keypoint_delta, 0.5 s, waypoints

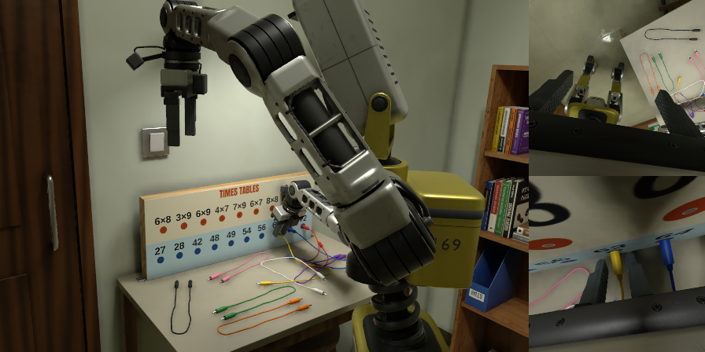R 73 599 1534, -27 88 39, 82 0 57, 26. L -151 145 864, 0 100 0, 9 0 100, 110. Base. Camera 668, 1 25 97, 100 -3 0

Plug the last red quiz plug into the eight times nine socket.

R537480492507501508511501500 L500500500
